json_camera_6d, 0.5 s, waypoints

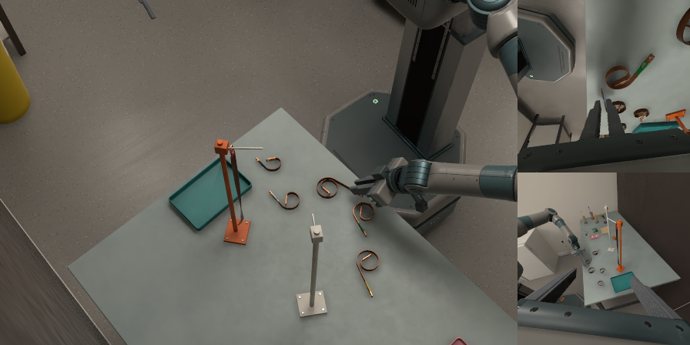R -187 -401 1579, 48 85 20, -87 48 8, 128. L 266 39 1842, -45 11 89, -58 72 -38, 14. Camera 2474, -5 -49 -87
{"right": {"position": [-0.187, -0.401, 1.579], "rotation": [0.025, 0.216, -0.976, -0.875, 0.478, 0.083], "gripper": 0.128}, "left": {"position": [0.266, 0.039, 1.842], "rotation": [0.683, 0.681, 0.263, -0.577, 0.724, -0.379], "gripper": 0.014}}

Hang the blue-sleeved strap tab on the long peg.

{"right": {"position": [-0.187, -0.401, 1.578], "rotation": [0.025, 0.215, -0.976, -0.875, 0.478, 0.083], "gripper": 0.128}, "left": {"position": [0.268, 0.049, 1.859], "rotation": [0.683, 0.681, 0.263, -0.576, 0.724, -0.379], "gripper": 0.014}}
